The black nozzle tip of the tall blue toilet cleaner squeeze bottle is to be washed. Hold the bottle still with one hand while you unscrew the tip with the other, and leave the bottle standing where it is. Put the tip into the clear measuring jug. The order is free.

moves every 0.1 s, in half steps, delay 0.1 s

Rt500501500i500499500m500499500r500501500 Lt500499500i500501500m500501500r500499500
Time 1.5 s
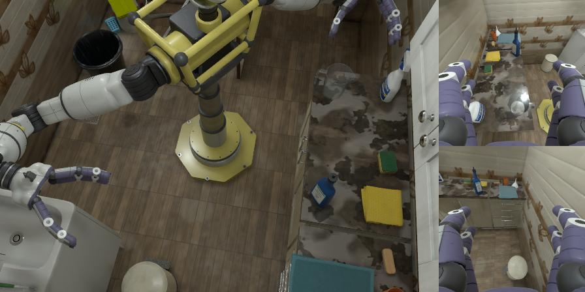C565 R373780329587538468471488405201t529383735i529616735m471616735r471384735e276825441 L625778500481546413403504523202t529617735i529383734m471383734r471617734e640844629

R511504500t500512500i500488500m500488500r500512500 L497500493501500497500t500488500i500512500m500512500r500488500
R527508502500496500500 L494500481502502495500i500512500m500512500r500488500
R543514504502494499500t500510499i500489499m500489499r500510499 L492502469505502491500t500490500i500511500m500511500r500489500
R554518504502494499500t500506499i500490499m500490499r500510499 L491500463505504491500t500494500i500511500m500511500r500489500
R561522505501494497500t500505500i500489500m500489500r500511500 L488500460506504489500t500495500i500511500m500511500r500489500
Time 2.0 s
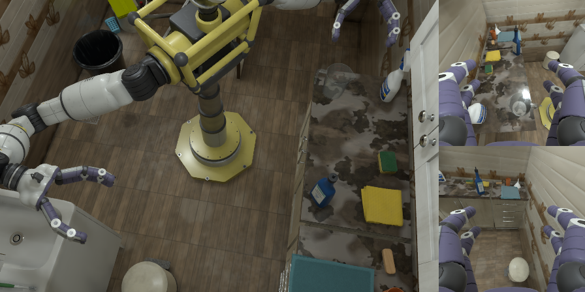C565 R379782329588538471474488404179t529397734i529602735m471602735r471398735e276825440 L623779495482549415403508524180t529603735i529397735m471397735r471602735e642839628

R572524507501492497500t500506500i500488500m500488500r500512500 L487500451507504486500t500495500i500511500m500511500r500489500
R580528506501490497500t500508500i500488500m500488500r500512500 L483500442507504484500t500493500i500511500m500511500r500489500
R590532508501488497500t500508500i500488500m500488500r500512500 L482500434508506484500t500492500i500511500m500511500r500489500
R599534509501488497500t500508500i500488500m500488500r500512500e511504463 L480502430510508483500t500492500i500511500m500511500r500489500
R609536512503488497500t500508500i500488500m500488500r500512500 L477502423510510483500t500491500i500511500m500511500r500489500
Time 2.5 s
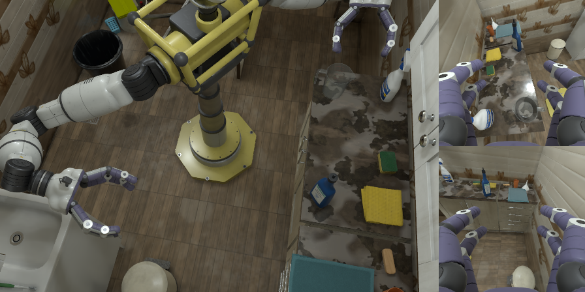C565 R401789332591537480482490402148t529409734i529583734m471583734r471417734e277824435 L619780480485559420407519531151t529592735i529416735m471416735r471584735e649828616

R614538509503486497500t500509500i500489500m500489500r500511500 L477504417511510480500t500491500i500511500m500511500r500489500
R620540513503486497500t500510500i500495500m500495500r500505500 L476504415511510480500t500491500i500512500m500512500r500488500
R619542510502486495500t500510500i500496500m500496500r500504500 L476502415511510480500t500491500i500512500m500512500r500488500
R620540513502486495500t500510500i500498500m500498500 L474502416511510480500t500490500i500512500m500512500r500488500
R619542511502488495500t500501500i500494500m500494500r500506500e525482434 L475502413513510479500t500490500i500511500m500511500r500489500e500446400
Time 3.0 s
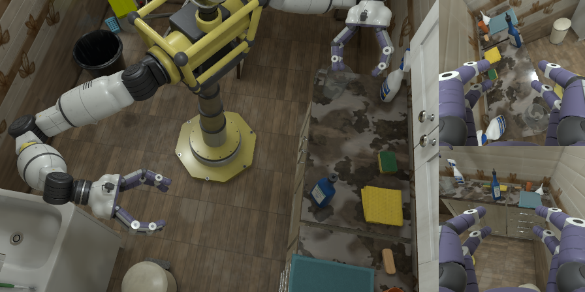C565 R433800336593536493495493400121t529424734i529571734m471571734r471429734e281820421 L613781459489571430415530543118t529577735i529434735m471434735r471566735e655816586

R622542513500488496500t500507500i500484499m500484499r500516499e529480428 L475504413513512479500t500490500i500505500m500505500r500495500e495432420
R622542513500486496500t500503500i500496500m500496500r500504500e533474424 L473504414513512479500t500489500i500504500m500504500r500496500e496424428
R619540511502488495500i500506500m500506500r500495500e542468418 L475504413512512482500t500489500e492422432
R621542511502488495500 L475504413512512482500t500498499i500507499m500507499r500493499e483436423
R621542511502488495500e553462413 L476504415510514483500t500493499i500516498m500516498r500484498e479434429
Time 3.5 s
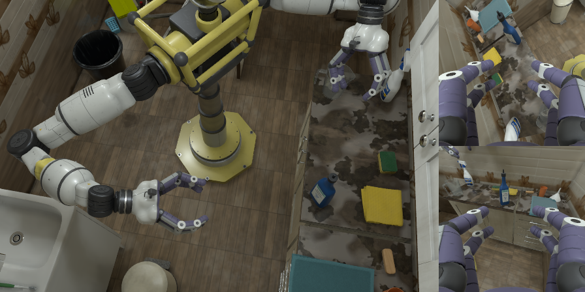C565 R465811339594533507508496400111t529430734i529567734m471567734r471434734e290813400 L607783436495582443427536558092t529560735i529443735m471443735r471557735e653797562

R619540511503488497500e561464412 L476506415510514483500t500496499i500504499m500504499r500496499e474434433
R617544512503488497500 L477508417513514484500t500497501i500494501m500494501r500506501e468436429
R620540509500490496500 L475504413511514485500e465432430
R622544513500488496500 L474506411511514485500e458436424
R622544513503490497500 L475508413511516485500e451448418
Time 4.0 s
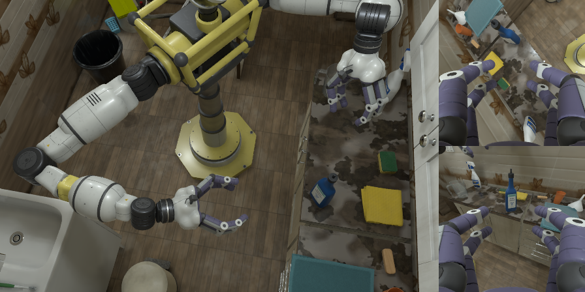C565 R498822343593530520522498402114t529430734i529570734m471570734r471431734e308801375 L601785414500590457441535573087t529557735i529444735m471444735r471556735e645778540

R619546510503490497500 L476510415512516487500e447444424
R621546511500490496500 L474510411512516487500e439438426
R617542510500490496500 L476508415512514487500e436454423
R605538513501492497500e600512444 L476510426510514487500
R585532506501494497500e578530459 L483510438506510489500
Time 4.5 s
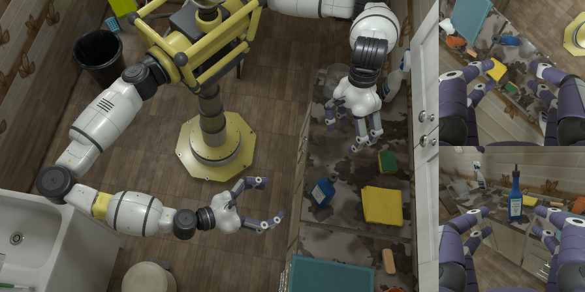C565 R529833348591526533535499406114t529430734i529570734m471570734r471431734e338794353 L595788392504596472457527586088t529557735i529443735m471443735r471557735e628762517

R568526507501496497500e563536470 L487508451504508490500
R570522508500496496500e565542473 L484506450505510491500e451476460
R577530507500494496500e574550474 L483512444506510493500e442464459
R581532508503494497500e579554476 L484512440507510491500
R577530507503494497500e577556481 L485514443507510491500
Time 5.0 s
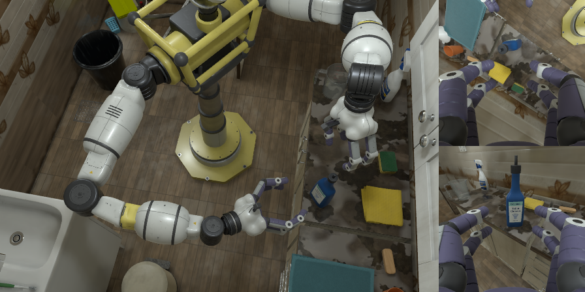C565 R550840350588524541542500409114t529430734i529570734m471570734r471431734e359803344 L592790378508598481467520592088t529557735i529443735m471443735r471557735e612755502

R567526509500496496500e568552487 L487514451506510493500
R560524508500498496500e555544492 L490514459504508494500
R551524509501498497500e548538495 L490518465504508494500
R540520507501498497500e536532498 L494520474504506494500
R528516504e528528499 L495516483502504495500
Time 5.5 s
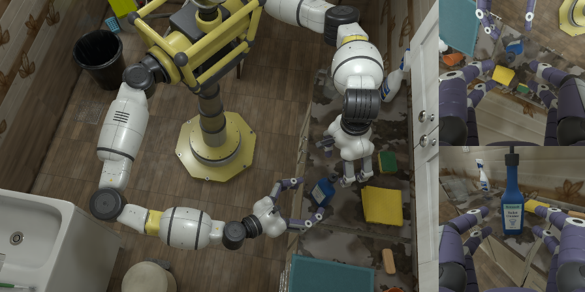C565 R566847353586521547548500412114t529430734i529570734m471570734r471431734e378815340 L589794368510599489476514596088t529557735i529443735m471443735r471557735e594753488

R512508504 L499508492
L499502498
hold
hold
R514502507t500505500i500495500m500495500r500505500e511512500 L502516499t500487500i500512500m500512500r500488500
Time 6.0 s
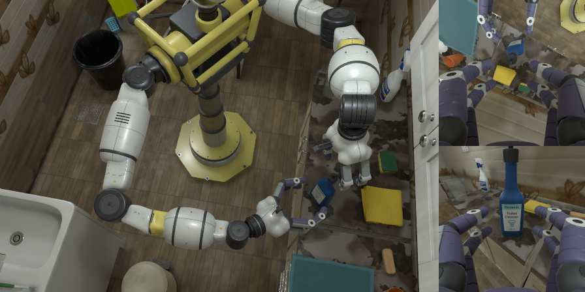C565 R568849354586521546547500412114t529430734i529570734m471570734r471431734e381819340 L589796366512599489477514596088t529557735i529443735m471443735r471557735e591754485

R529504518e524524501 L504532500
R544508527t500505500i500495500m500495500r500505500e533530502 L506546498t500487500i500512500m500512500r500488500
R547508526t500505500i500495500m500495500r500505500e536532503 L507550497i500512500m500512500r500488500
R541510526t500505500i500495500m500495500r500505500e538538504 L503546497t500493500i500506500m500506500r500494500
R537508522t500505500i500495500m500495500r500505500e530534505 L503538497i500506500m500506500r500494500
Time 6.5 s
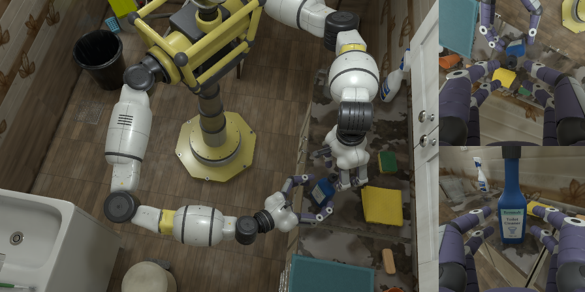C565 R577850359586521547548500412100t529437734i529563734m471563734r471437734e388825341 L590806366512599489477514596055t529541735i529460735m471460735r471540735e595759486

R528506516t500505500i500495500m500495500r500505500e524528505 L503530497t500494499i500505499m500505499r500495499
R520506511t500505500i500495500m500495500r500505500e517520504 L504522498t500499500i500502500m500502500r500498500
R511502506t500505500i500495500m500495500r500505500e508512503 L502512499
Rt500505500i500495500m500495500r500505500 Lt500501500
Rt500505500i500495500m500495500r500505500
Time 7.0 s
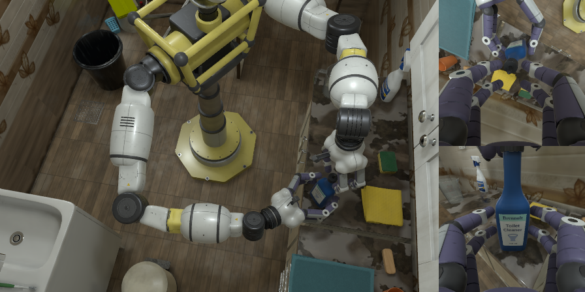C565 R583851362586521546547500412085t529445735i529556734m471556734r471445734e394831342 L591812365512599489477514596047t529536735i529464735m471464735r471536735e598763486

R498502501t500505500i500495500m500495500r500505500
Rt500505500i500495500m500501500r500505500
Rt500505500i500495500m500501500r500499500
Rt500501500i500499500m500498500r500501500 Lt500493500i500506500m500506500r500494500
Rt500507498i500489498m500486498r500511498 L502500499t500487500i500512500m500512500r500487500
Rt500514496i500479495m500476495r500523495 Lt500487500i500513500m500513500r500487500
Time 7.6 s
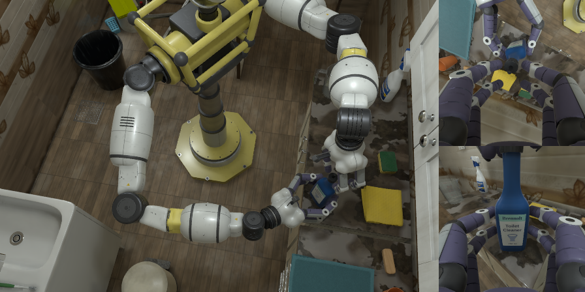C565 R583851363586521546547500412074t529451735i529551735m471555734r471447735e394831342 L591812365512599489477514596044t529534735i529465735m471465735r471535735e598763486

Rt500519495i500472493m500471493r500529493 Lt500487500i500513500m500513500r500487500
Rm500472494 Lt500495498i500507497m500504498r500495498
Lt500488494i500519492m500513494r500487494
L503504501500496500500t500480490i500530486m500521489r500479489
Ri500475494m500474494 L500500504499484503500t500477490i500533486m500523489r500478489
